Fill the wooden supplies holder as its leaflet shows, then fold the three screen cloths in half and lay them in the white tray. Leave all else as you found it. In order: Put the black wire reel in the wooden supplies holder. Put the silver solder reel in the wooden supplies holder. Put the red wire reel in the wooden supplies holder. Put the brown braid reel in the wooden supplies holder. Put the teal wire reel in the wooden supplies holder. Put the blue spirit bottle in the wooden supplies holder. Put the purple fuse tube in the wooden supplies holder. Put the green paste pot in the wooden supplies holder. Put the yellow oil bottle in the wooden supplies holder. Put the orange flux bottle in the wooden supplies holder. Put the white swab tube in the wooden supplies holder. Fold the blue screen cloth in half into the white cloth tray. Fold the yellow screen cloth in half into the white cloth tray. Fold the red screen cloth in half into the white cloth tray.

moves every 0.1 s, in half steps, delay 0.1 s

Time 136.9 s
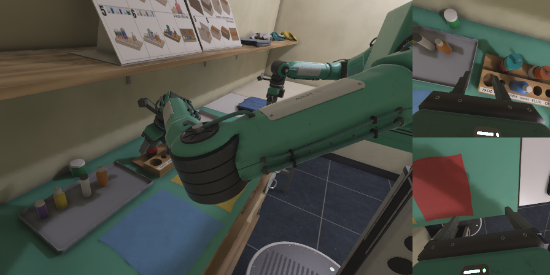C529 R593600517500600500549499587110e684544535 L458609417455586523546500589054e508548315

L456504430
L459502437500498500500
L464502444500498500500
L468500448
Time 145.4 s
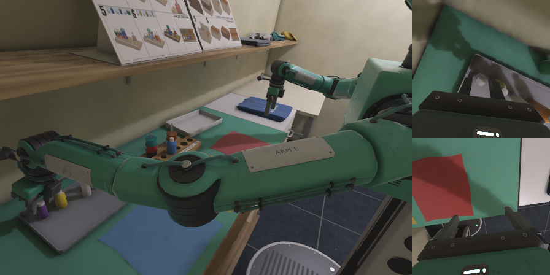C529 R593600517500600501550499587110e680568539 L398627361468594509527500596036e502565320

hold
L502498499500500500496
hold
L502496499501500502496
hold
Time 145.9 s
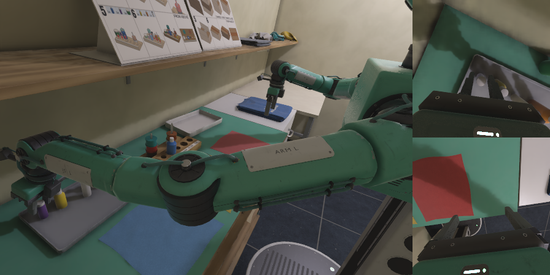C529 R593600517500600501550499587110e680568539 L398627361468594509527500596032e502565321

L504498498500500500496
hold
L502498499500500500496
hold
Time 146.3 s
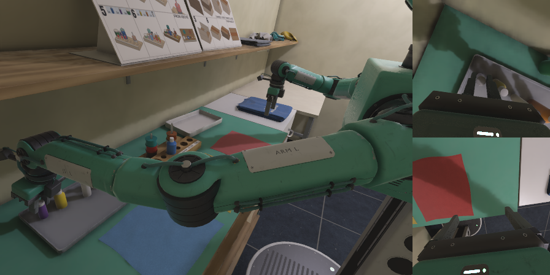C529 R593600517500600501550499587110e680568539 L398627361467594510527500596024e502565320

L504498498500500500496
hold
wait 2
L502492499
L502486499
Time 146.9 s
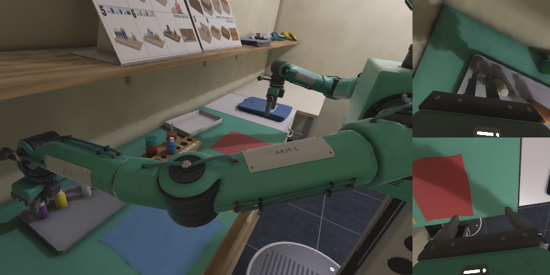C529 R593600517500600501550499587110e680568539 L398627361467594510527500596020e502565320

L502476499
L502472499
L502470499
L504470498
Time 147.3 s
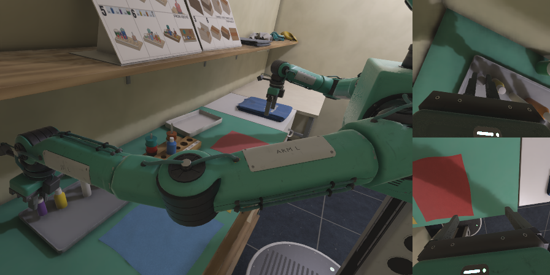C529 R593600517500600501550499587110e680568539 L398623361467594509527500596020e502563320

L504470498
L504468498
L507470501500498500500
L513472499500496500500
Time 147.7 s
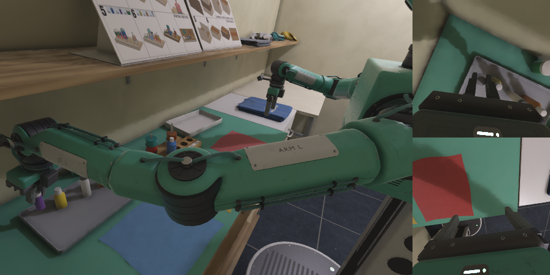C529 R593600517500600501550499587110e680568539 L398618361467594509527500596020e501561318

L520480496500490500500e505488476
L530486493500484500500e507492466
L539490494500480500500
L543494494500476500500
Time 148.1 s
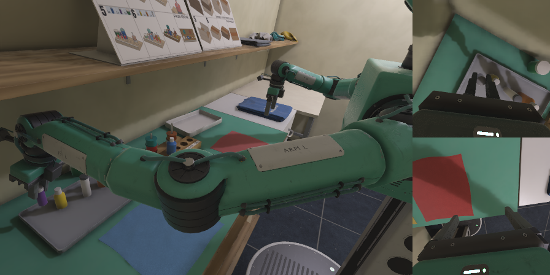C529 R593601517500600501550499587110e680568539 L401614360467594507520500598020e502559312

L549496491500474500500
L551498492500472500500
L553498492500472500500
L552498499500472500500
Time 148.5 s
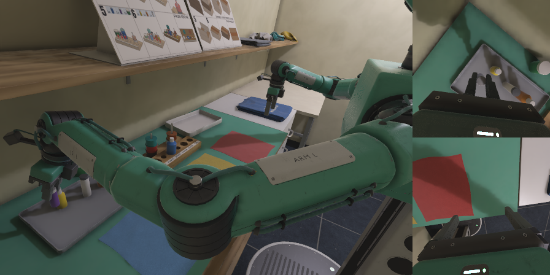C529 R593600517500600501550499587110e680568539 L411613359465594501502500600020e505559303

L551498512502472499500
L550498533502472499500
L548498549499474498500
L549498561499474498500
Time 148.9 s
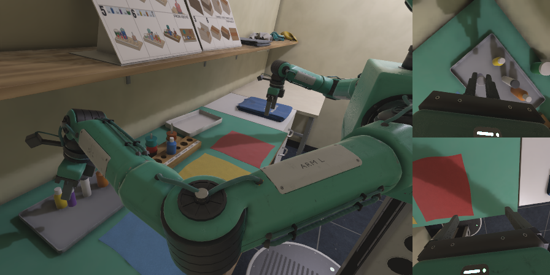C529 R593600517500600501550499587110e680568539 L420613360466594495484499599020e507560299

L548498564500474500500
L548498564500474500500
L548498564500476500500e484504549
L548500564500474500500e485502550
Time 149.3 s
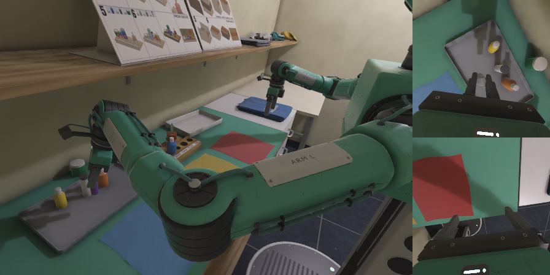C529 R593600517500600501550499587110e680568539 L431613374468594488464500593020e505562306

L549498566500474500500
L549500566500474500500
L548498564500476500500
L547500562500476500500
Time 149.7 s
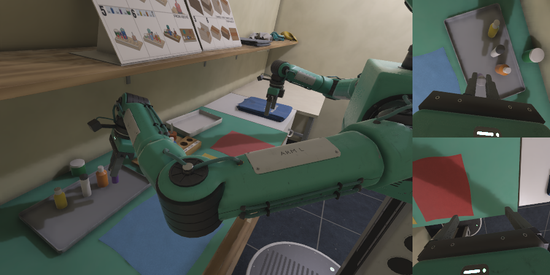C529 R593601517500600501550499587110e680568539 L441613387471594482447500585020e502563315

L548498564500474500500
L548498564500474500500
L548500564500476500500
L548500564500476500500
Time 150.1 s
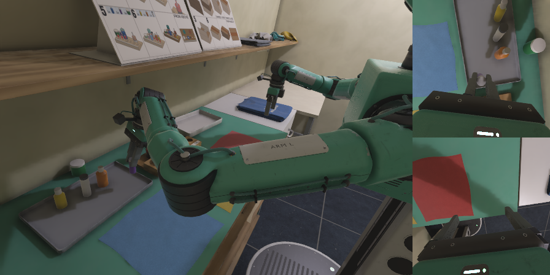C529 R593600517500600501550499587110e680568539 L451613401474594477433500574020e501565327

L545500566500480500500
L540502565500484500500
L537502564502490499500
L534502561502492499500
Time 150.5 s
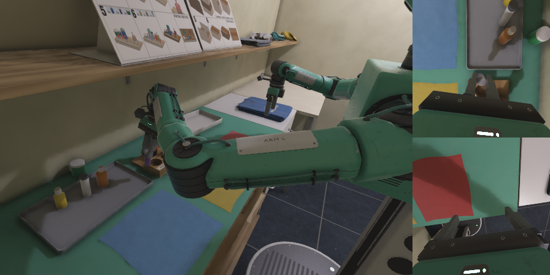C529 R593601517500600500550499587110e680568539 L459613413477594474423500564020e501568341

L530502557500494500500e506498558
L526502550500494500500
L523502542
L520504535500496500500
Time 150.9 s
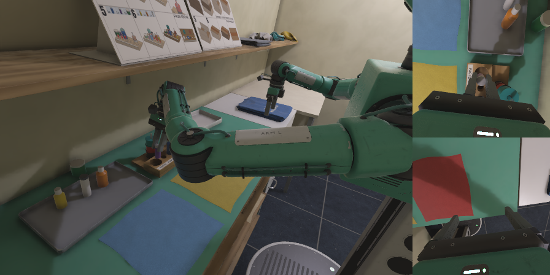C529 R593601517500600500550499587110e680568539 L466615427480594472419500559020e503568352

L515504528
L512504523
L507504516
L507506510
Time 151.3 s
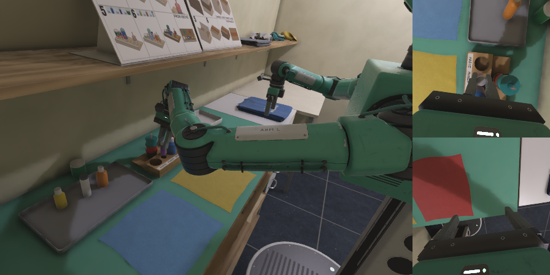C529 R593601517500600500550499587110e680568539 L469616433480594472418500558020e504569359

hold
hold
hold
hold
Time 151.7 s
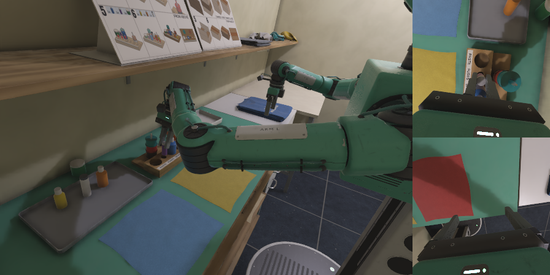C529 R593601517500600500550499587110e680568539 L470617435480594472418500558020e505569361

hold
L498498496
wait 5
L501500497
L501502497
L501504497502498499500
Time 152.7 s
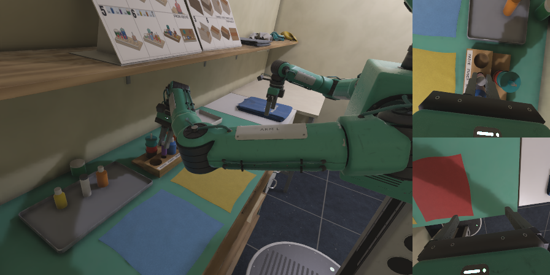C529 R593601517500600500550499587110e680568539 L470617435480594472418500558020e505569360

L501504497
L500504496
L500506496
L501508497
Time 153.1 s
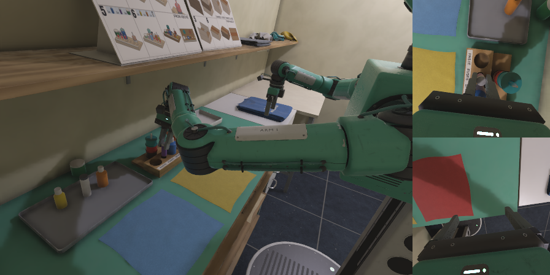C529 R593601517500600500550499587110e680568539 L470618435481594472418500557020e505570360

L501508497
L501508497
L501510497
L501510497
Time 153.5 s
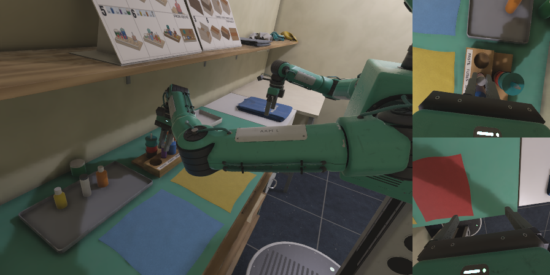C529 R593601517500600500550499587110e680568539 L470620435481594472418500557020e505571360

L501510497
L499508498
L501510497
L502508499
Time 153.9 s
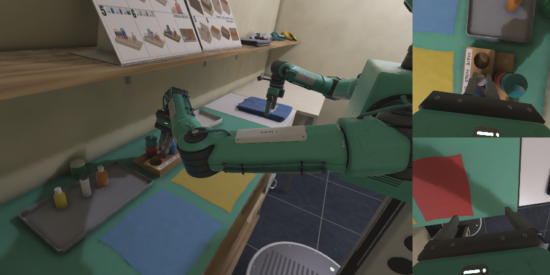C529 R593601517500600500550499587110e680568539 L470622435481594472418500557020e506572360

L502508499
L501506497
L501506497
L501506497
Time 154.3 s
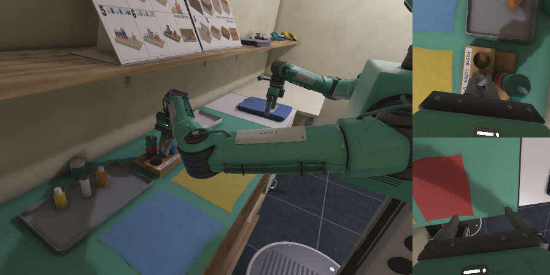C529 R593601517500600500550499587110e680568539 L470624435481594472418500557020e506573361

L501504497
L501502497
L501498497
hold
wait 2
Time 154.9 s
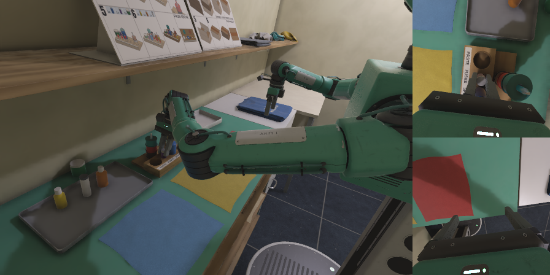C529 R593601517500600500550499587110e680568539 L470625435481594472418500557020e506573361

hold
hold
L501498497501500502511
hold
L501498497500500500500
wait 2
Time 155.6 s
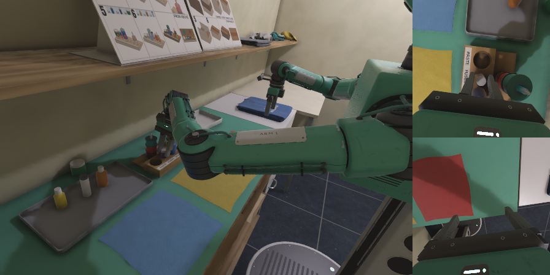C529 R593601517500600500550499587110e680568539 L470625435480594472418499557031e506573360

hold
L501494497
L501488497
L501480497
L502476499
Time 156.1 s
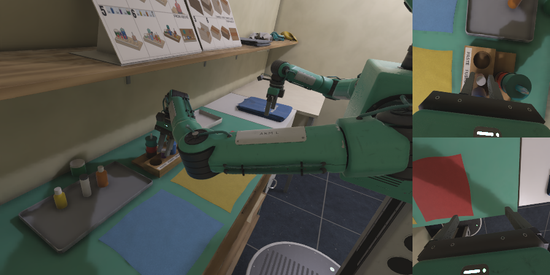C529 R593601517500600500550499587110e680568539 L470624435480594472418500557031e506573360

L501470497
L501464497
L498460495500502500500
L496462491500504500500
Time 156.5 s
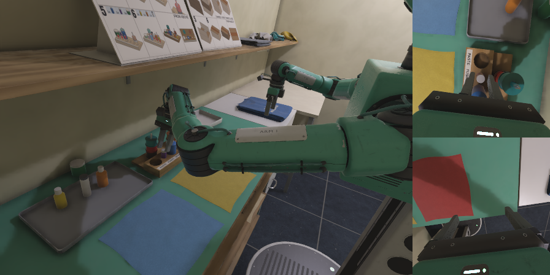C529 R593601517500600500550499587110e680568539 L470619435480594472418500557031e505571360

L489470481498508501500
L483478472497514503500
L479486468497516503500
L481492467496516502500
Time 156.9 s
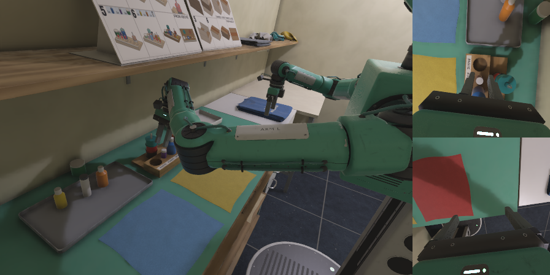C529 R593601517500600500550499587110e680568539 L467612432478594472422500562031e503568357

L482494471496514502500
L484494474499514503500
L487496480499512503500
L489496481498510501500
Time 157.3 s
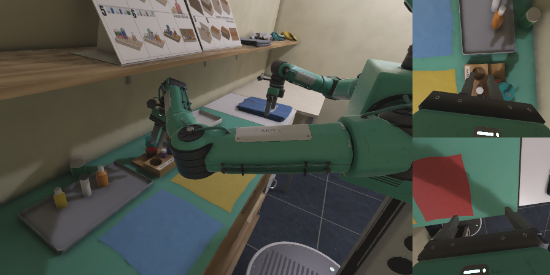C529 R593601517500600500550499587110e680568539 L463611427473593473429500570031e502566351

L493496485498506501500
L495496489500504500500
hold
hold
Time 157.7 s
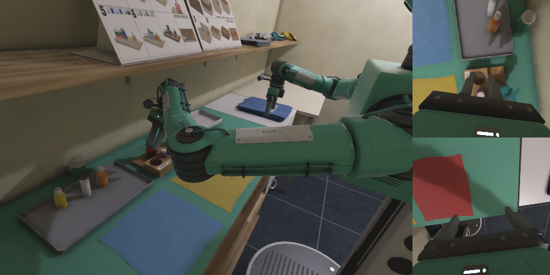C529 R593601517500600500550499587110e680568539 L462611424471592474433500574031e501566348

hold
L498498496500502500531
L495498494499504503500
L490498493499508503500
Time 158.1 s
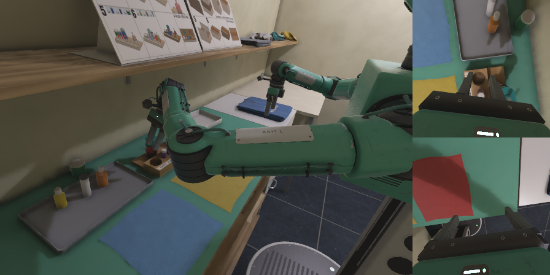C529 R593601517500600500550499587110e680568539 L461611424471592474434500575050e501566348

L487498495499510503500
L483498492499512503500
L481498491499514503500
L478498490499516503500
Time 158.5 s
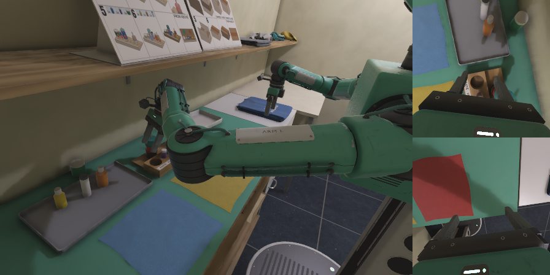C529 R593601517500600500550499587110e680568539 L458611423467591475439500579062e501565347

L474498490500518504500
L471498489500522504500
L466498489500524504500
L464496488499526507500
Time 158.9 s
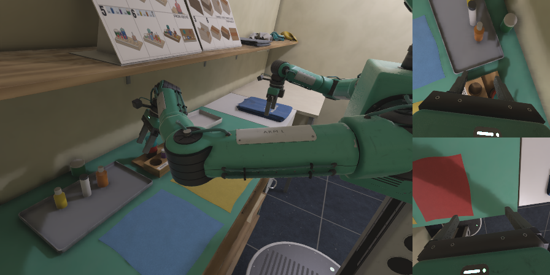C529 R593601517500600500550499587110e680568539 L453611421463590479449499586062e500564343

L460498485499528507500
L459498486499532507500
L457498486499532507500
L456496485499532507500
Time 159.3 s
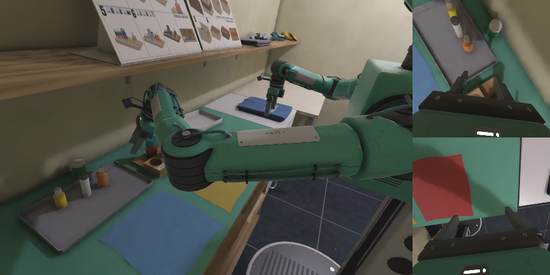C529 R593601517500600500550499587110e680568539 L444610419454588488471498596062e500563338

L459498486496532506500
L458498484497532508500e497488479
L457498486499532507500
L454496485499530507500
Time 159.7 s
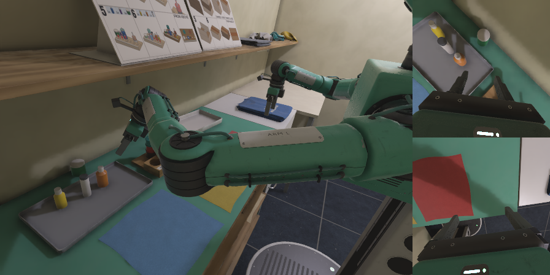C529 R593601517500600500550499587110e680568539 L436611417449586496491499600062e500561333

L450498487498528505500
L435498487500524504500
L422500487502520504500
L418502488502516504500
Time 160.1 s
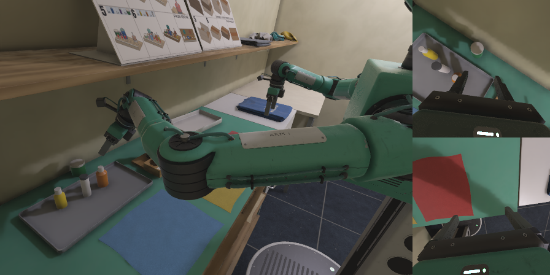C529 R593601517500600500550499587110e680568539 L422610414445584506512500599062e500560330

L420502488502514504500
L427500489502514504500
L434500490502512504500
L447508493502510504500
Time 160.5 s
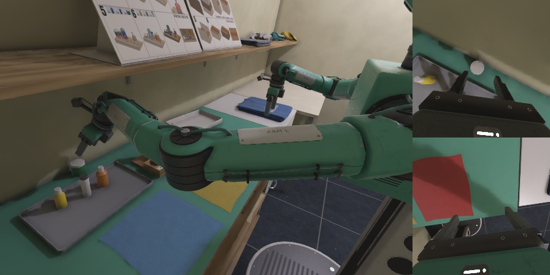C529 R593601517500600500550499587110e680568539 L406611412445583513523500597062e499560336

L460516494501508502500
L474526496
L484530498
L490530498
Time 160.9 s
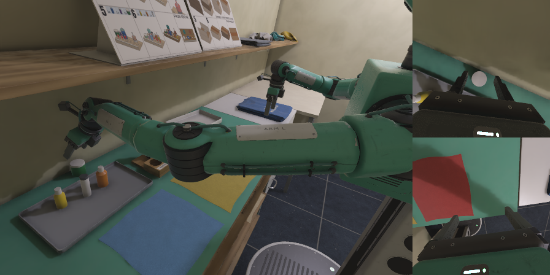C529 R593600517500600501550499587110e680568539 L398615412445582516528500596062e500561343

L493524499
L497520497
L500514500
L501506497
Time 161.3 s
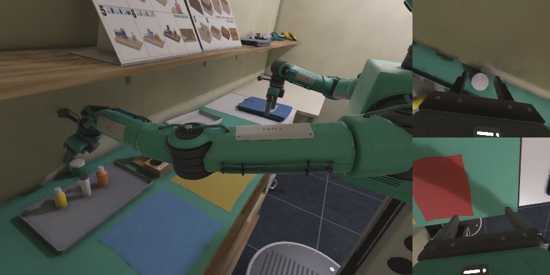C529 R593601517500600500550499587110e680568539 L396621412445582516527500596062e501564348

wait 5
L504496498
hold
hold
L504498498
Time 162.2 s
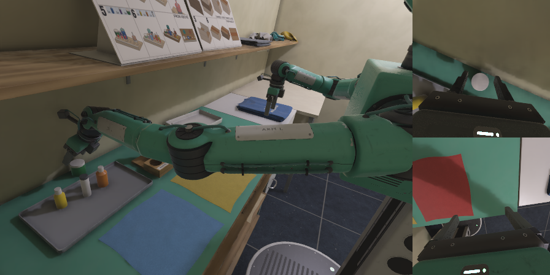C529 R593601517500600500550499587110e680568539 L396621412445582516527500596062e501564349

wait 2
L504502498
L504508498
L505514498
L505518498
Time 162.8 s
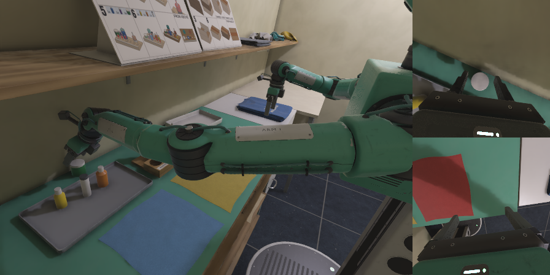C529 R593601517500600500550499587110e680568539 L396623412445582516527500596062e501565349

L505520498
L504520498
L504516498498502501500
L504512498
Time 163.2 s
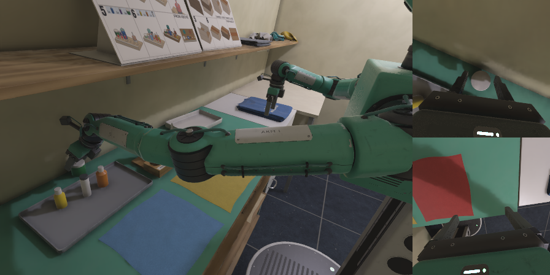C529 R593601517500600500550499587110e680568539 L396627412445582516527500596062e502567350

hold
L503500497
hold
hold
L503498497501500502495
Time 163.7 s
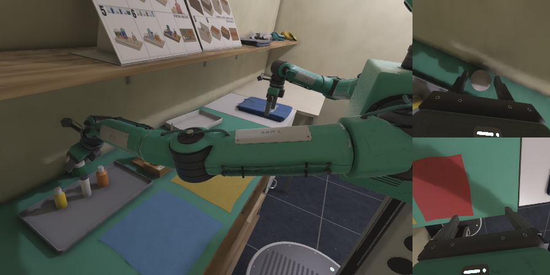C529 R593601517500600500550499587110e680568539 L396629412445582515528501596062e502567350

hold
L503498497500500500495
L504496500500500500495
hold
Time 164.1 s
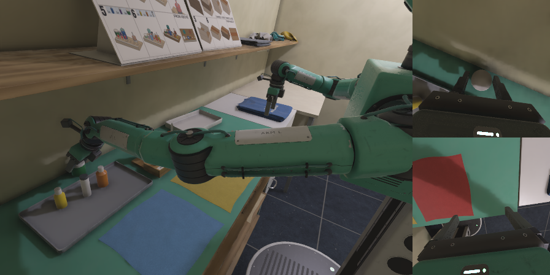C529 R593600517500600500550499587110e680568539 L396629412445582516528501596052e502568350

L503496497500500500495
L501498497
L502498499502500499495
hold
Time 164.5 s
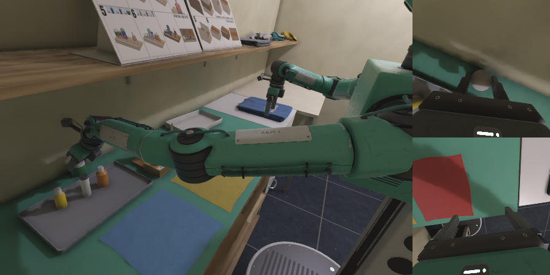C529 R593600517500600500550499587110e680568539 L396629412445582516528501596045e502568350

L503498497500500500495
hold
L503498497500500500495
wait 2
L503492497
L503486497500500500504
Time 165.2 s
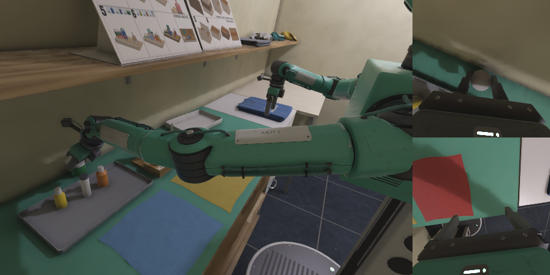C529 R593601517500600500550499587110e680568539 L396629412445582516528500596045e502568350

L504478498
L504474500
L504470498500498500500
L503470497
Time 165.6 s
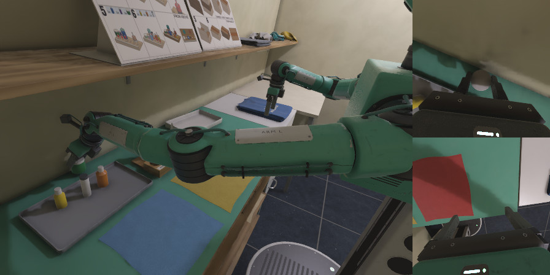C529 R593600517500600500550499587110e680568539 L396625412445582516528501596045e502566349

L504470498
L504470498
L508470503502498499500
L516474506502496499500e496484495
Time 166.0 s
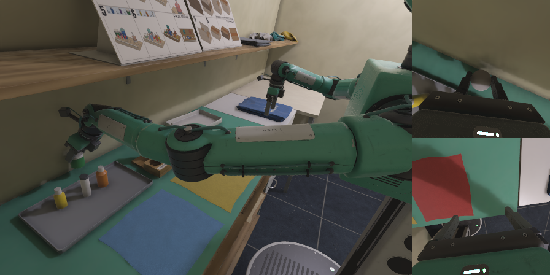C529 R593601517500600500550499587110e680568539 L397619412445582515527501596045e501564347

L525478513500494500500
L533482516500492500500
L544488524500490500500
L552492529500488500500
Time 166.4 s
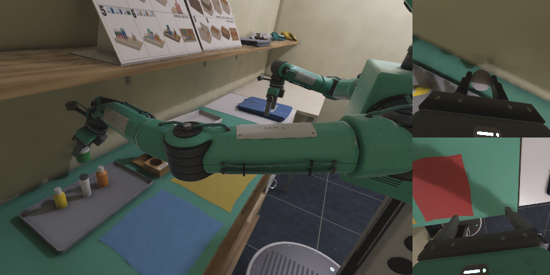C529 R593601517500600500550499587110e680568539 L402615415444582513522500597045e500561344

L559494533500486500500
L562494531500484500500
L563494522502480499500
L564494511502478499500
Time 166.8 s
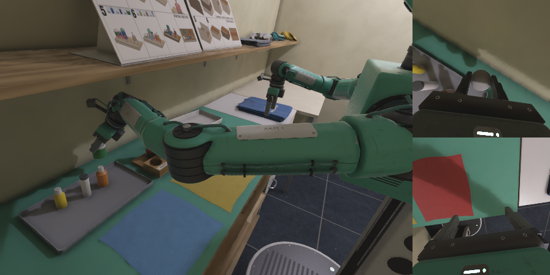C529 R593601517500600500550499587110e680568539 L412614421443582507513500599045e500561342

L565496497500476500500
L566498490500474500500
L564498487500474500500
L564496487499474498500
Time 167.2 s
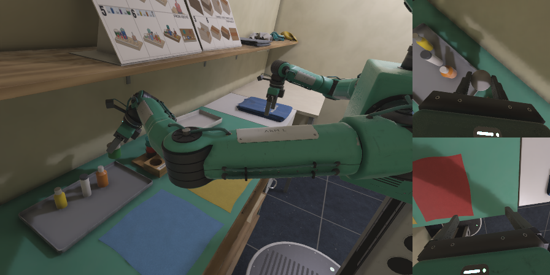C529 R593601517500600500550499587110e680568539 L427614421442582497494499600045e500562340

L566496486499472498500
L566498486500472500500e500498500
L566498486500472500500e501502502
L565498489499474498500
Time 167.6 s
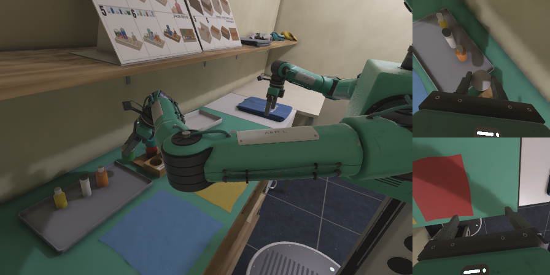C529 R593601517500600500550499587110e680568539 L440613419444581486475499597045e500563338

L563500498499474498500
L559502509499476498500
L552502518500478500500
L547504521500480500500
